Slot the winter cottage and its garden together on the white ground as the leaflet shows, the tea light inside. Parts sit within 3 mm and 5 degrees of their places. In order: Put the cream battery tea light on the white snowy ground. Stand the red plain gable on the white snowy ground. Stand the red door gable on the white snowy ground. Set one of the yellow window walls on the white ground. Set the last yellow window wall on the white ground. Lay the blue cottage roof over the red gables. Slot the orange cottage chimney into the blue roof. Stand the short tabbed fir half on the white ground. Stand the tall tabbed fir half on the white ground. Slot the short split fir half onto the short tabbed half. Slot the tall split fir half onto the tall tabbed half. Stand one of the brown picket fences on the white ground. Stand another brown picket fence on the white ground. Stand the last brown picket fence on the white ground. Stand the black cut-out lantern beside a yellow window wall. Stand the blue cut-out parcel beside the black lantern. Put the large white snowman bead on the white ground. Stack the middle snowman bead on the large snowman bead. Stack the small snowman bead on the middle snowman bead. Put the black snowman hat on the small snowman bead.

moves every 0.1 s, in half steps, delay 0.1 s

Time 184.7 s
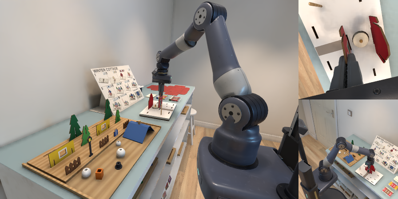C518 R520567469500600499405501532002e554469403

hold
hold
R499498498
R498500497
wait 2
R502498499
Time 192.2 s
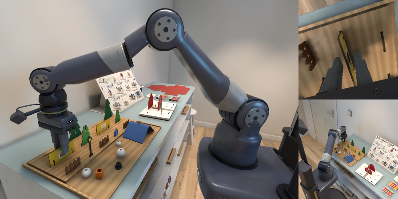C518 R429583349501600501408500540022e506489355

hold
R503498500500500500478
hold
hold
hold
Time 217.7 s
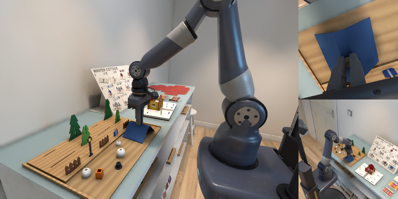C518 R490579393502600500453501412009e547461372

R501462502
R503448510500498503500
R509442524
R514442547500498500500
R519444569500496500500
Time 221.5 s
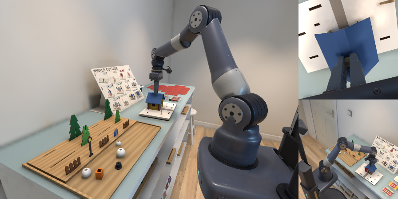C518 R512564472500600499467499406009e551471405

hold
hold
R502500499500500500510
hold
hold
hold
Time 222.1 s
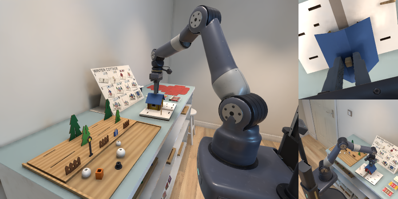C518 R512564472500600499467499406019e551471405

R500486500
R502466499
R496458482
R487466454
R477480429502500499517
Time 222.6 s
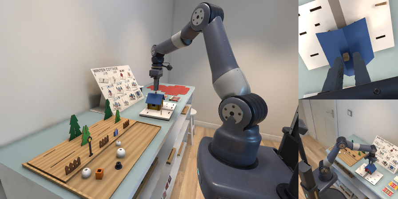C518 R511558469500600499466499406019e552470403

R474494411
R469502402501502502500
R469506399
R469508395
R469510395498502501500
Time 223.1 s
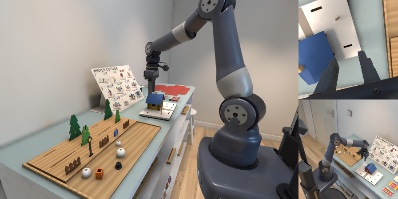C518 R504557447500600501466501406036e553463388

R469514395
R469514399
R467516396
R468516398498502501500
R470516397
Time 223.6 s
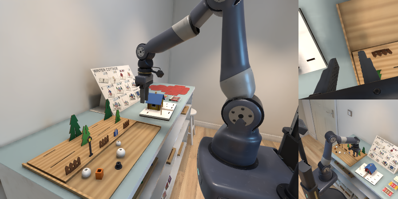C518 R493562416500600501465501406036e554460376

R468516398
R468518398497502500500
R468520398
R468520398
R468520398498502501500
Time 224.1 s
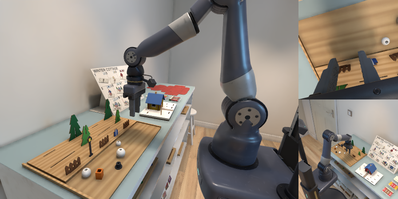C518 R484567388501600500463501407036e551460369

R469520399
R468522398
R467522399
R467524399498502501500
R469524402
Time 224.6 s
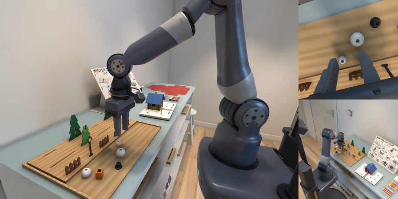C518 R476572363500600501462501407036e543462361

R472524405499502498500
R473524414
R478524426
R482520445
R488518461
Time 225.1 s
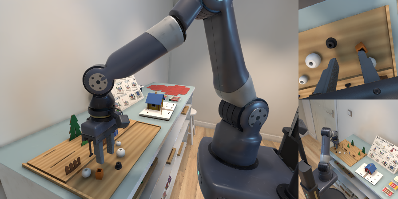C518 R468579338501600501461502408036e533468351

R493514475
hold
hold
hold
hold
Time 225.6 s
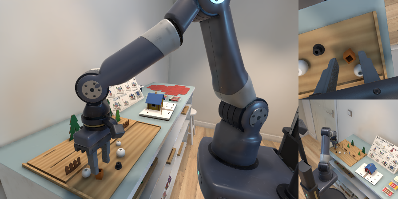C518 R466582332501600501461501408036e529470348

hold
R501498504
hold
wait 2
R500500503500488500500
R498500501500474500500
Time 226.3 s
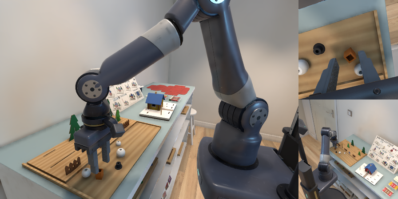C518 R466582333501600501461501408036e529470348

R497498502500468500500
R497498502500468500500
R497504502500468500500
R498510501500470500500
R501516502500482500500
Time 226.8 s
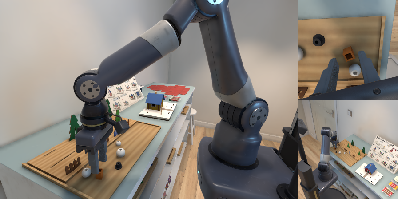C518 R465583333501600501488501401036e528471348

R501522502500494500500
R501526502
R501524502
R501518502
R503512500
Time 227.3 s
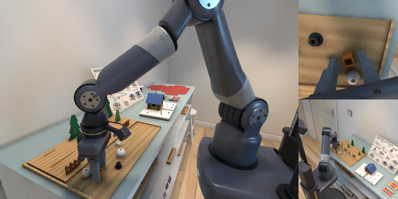C518 R465589333501600501496501400036e525473347

hold
R501500502
R501498502500500500464
hold
hold
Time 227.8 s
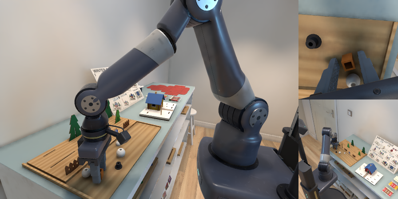C518 R465591333501600501496501400030e524474347

hold
hold
hold
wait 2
R501482502
R502464506
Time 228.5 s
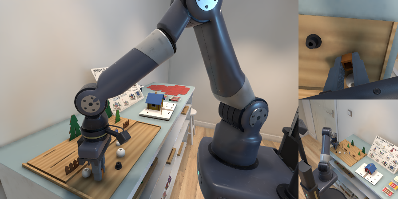C518 R465591333501600501496501400016e524474347

R509454521
R515454542498502501500
R522458567498504501500
R528464585500506500500
R531468595500506500500
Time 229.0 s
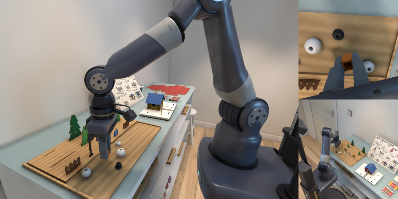C518 R467580341500600500495500400016e532468353

R533470601501506502500
R536470604501506502500
R536472604502506499500
R534476605502506499500
R534478605502506499500
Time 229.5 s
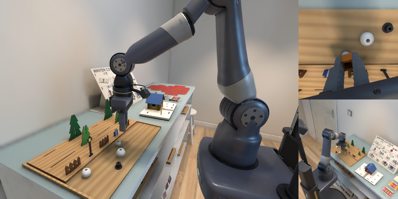C518 R478571371500600499488499401016e544462363

R535476607502506499500
R534478605502506499500
R533478607503508500500
R534480608503508500500
R534480605502506499500
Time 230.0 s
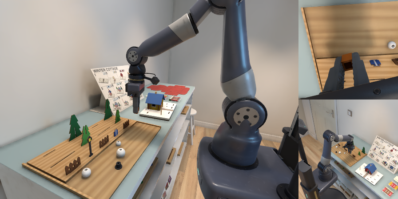C518 R487565399500600500482500402016e552460371

R534482605502506499500
R534482605502506499500
R534482605502506499500
R535484607502506499500
R534484608502506499500
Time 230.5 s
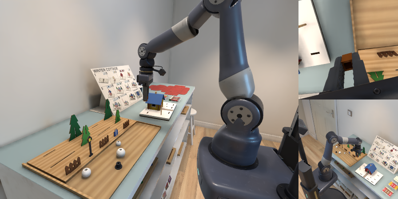C518 R497560428500600500476500403016e554460379

R534486605500506500500
R534486605500506500500
R533488601502506499500
R534490598502506499500
R528494585502506499500
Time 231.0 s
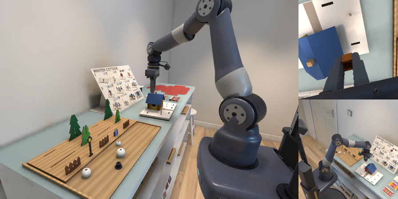C518 R506557453500600499471499404016e553465392

R524498573500506500500
R516502553
R513506536502502499500
R508504519
hold
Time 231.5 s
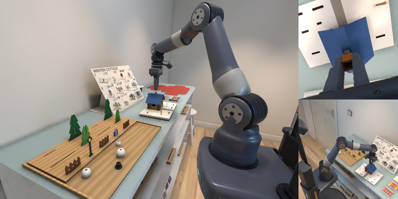C518 R512557472501600499467499405016e552470403

hold
hold
hold
hold
R499498496
hold
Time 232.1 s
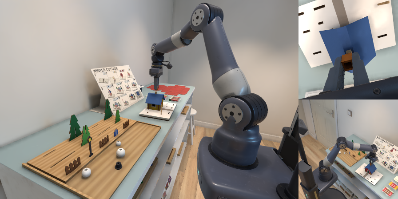C518 R512557472501600499467500405016e552470403

R500500497
hold
hold
R502504499
R503510498
R503512498
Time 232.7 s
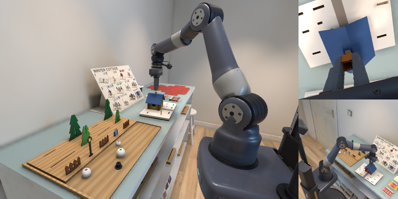C518 R512558472501600499467500405016e552470403

R502512499
R500514500
R500516500
R502516499
R502512499
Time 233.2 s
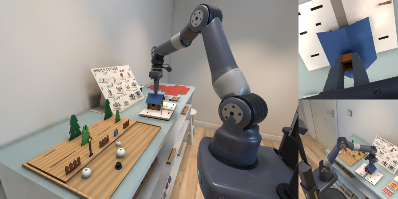C518 R512562471501600499467500405016e551471404

R502506499
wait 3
R500500500500500500510
hold
hold
R502500499
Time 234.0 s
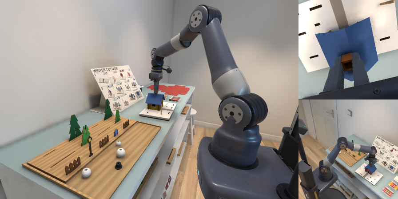C518 R512563471501600499467500405016e551471405

hold
hold
R502486499
R502466499
R493454488500506500500
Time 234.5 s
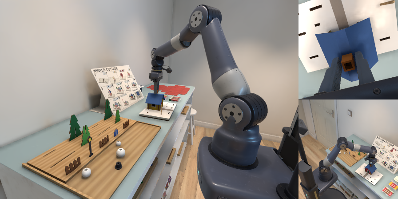C518 R512563471501600499467500405026e551471404

R480456468498514501500
R464466447500522503496
R451480431501532502500
R447490422500536500500
R445498421500536500500
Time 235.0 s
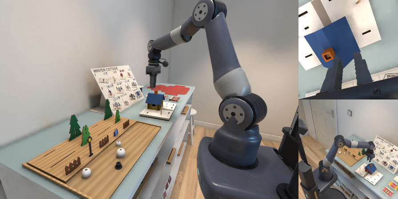C518 R505553461500600500452500412022e551467396

R444502419498538501500
R444502419500538503500
R445504421498538501500
R447506420498536501500
R445506421498536501500
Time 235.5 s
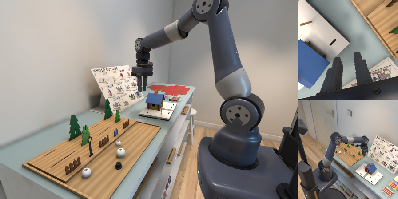C518 R490553442500600500427500432022e548464387

R444506419498538501500
R445508421498538501500
R447510420500536500500
R447510422500536500500
R445512421498538501500
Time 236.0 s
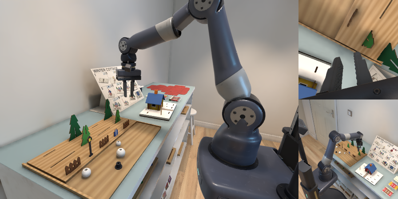C518 R475556420500600500408500461022e542465380

R445512421498538501500
R445512421498538501500
R444514419498538501500
R445514421498536501500
R448514424498536501500
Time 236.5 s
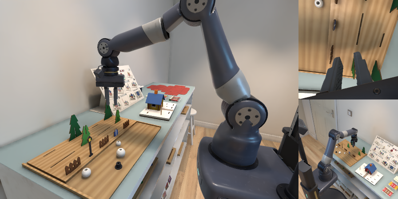C518 R459559399501600500400501496022e532468374

R450516423500536500500
R453516427500534500500
R458518436498530501500
R467518452498524501500
R477518464500516500500
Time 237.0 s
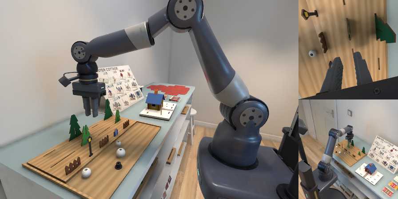C518 R444564378501600501404501529022e521475367

R487512480500510500500
R495504494
hold
hold
hold
hold
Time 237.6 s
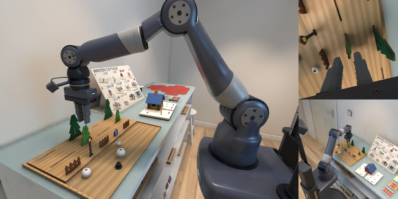C518 R439567372501600501408501540022e517478365

R505498503
hold
hold
hold
R500518500
R500538500
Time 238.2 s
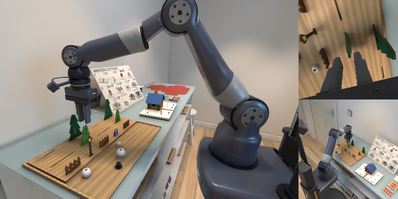C518 R440567372501600500408501540022e518478365

R500542500
R501532502
R503524500
R503516500
hold
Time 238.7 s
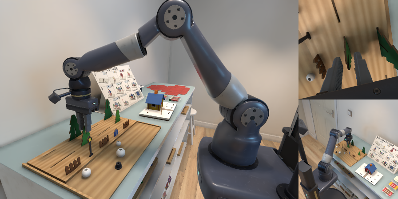C518 R439577372501600500408501540022e515481365

hold
R503498500498500501478
hold
hold
hold
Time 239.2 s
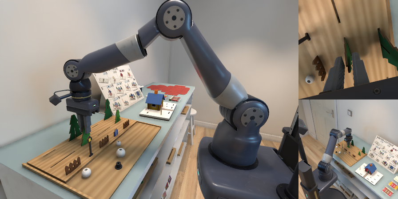C518 R439578372501600500408501540016e514481365

hold
hold
R501496502
R501490502
R501484502
R503480500
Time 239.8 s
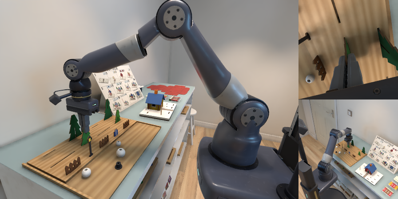C518 R439577372501600500408501540003e515481365

R503480500
R503488500
hold
hold
hold
hold
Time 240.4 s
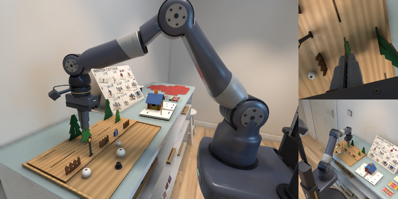C518 R439574372501600500408501540003e516480365

R506484508
R512470516
R525468531
R536474546500498500500
R547478563
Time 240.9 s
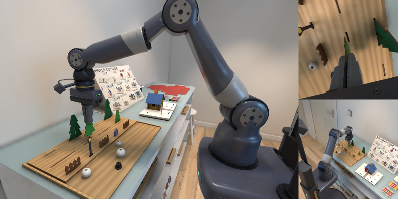C518 R443569377501600500408501539003e519477367

R555482574501498502500
R561484581
R564486585500498500500
R565492586
R566494588502498499500
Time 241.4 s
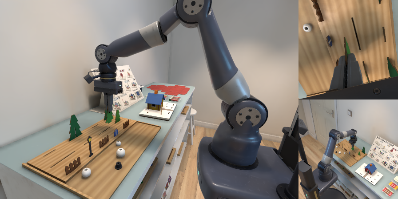C518 R459565397500600499407500538003e530469374

R568496589
R566498588502498499500
R565500589
R563502587500498500500
R565506586500496500500
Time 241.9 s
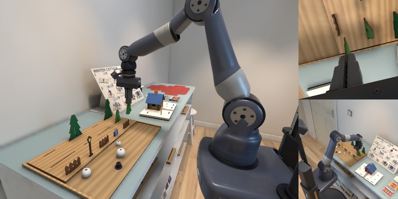C518 R477564421500600500407500536003e540466382

R566508588
R564510585502498499500
R559514578
R550516567502498499500
R542520556
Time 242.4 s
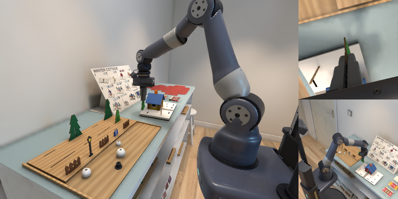C518 R492567442500600499406500534003e545467391

R530522538
R519522524
R509514511
hold
hold
